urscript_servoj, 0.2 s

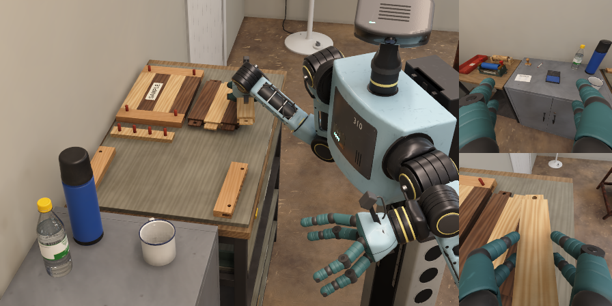R joints -16 2 55 132 -24 -98 140, 147 -610 104, -24 -68 -70, -94 34 0, 43, tips 19 -30 131, 19 29 131, -19 32 131, -19 -31 131. L joints -11 49 67 141 -92 84 -87, 386 374 407, 90 -24 -38, -27 -96 -4, 112, tips 19 66 131, 19 -66 131, -19 -66 131, -19 66 131. Torso joints 752. Base. Camera 783 1071 1222, -26 -75 -60, -94 33 -1
servoj([-0.2718, 0.0307, 0.9575, 2.3088, -0.4270, -1.7027, 2.4435]) # right
rq_move(157) # right
set_thumb([0.019, -0.030, 0.131]) # right
set_index([0.019, 0.029, 0.131]) # right
set_middle([-0.019, 0.032, 0.131]) # right
set_ring([-0.019, -0.031, 0.131]) # right
servoj([-0.1970, 0.8487, 1.1738, 2.4597, -1.6096, 1.4745, -1.5267]) # left
rq_move(0) # left
set_thumb([0.019, 0.066, 0.131]) # left
set_index([0.019, -0.066, 0.131]) # left
set_middle([-0.019, -0.066, 0.131]) # left
set_ring([-0.019, 0.066, 0.131]) # left
set_torso([0.752])
set_base([0.000, 0.000, 0.0000])

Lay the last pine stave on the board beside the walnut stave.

servoj([-0.2797, 0.0243, 1.0900, 2.2524, -0.4342, -1.7087, 2.4907]) # right
rq_move(156) # right
set_index([0.019, 0.030, 0.131]) # right
set_middle([-0.019, 0.004, 0.122]) # right
set_ring([-0.019, -0.005, 0.124]) # right
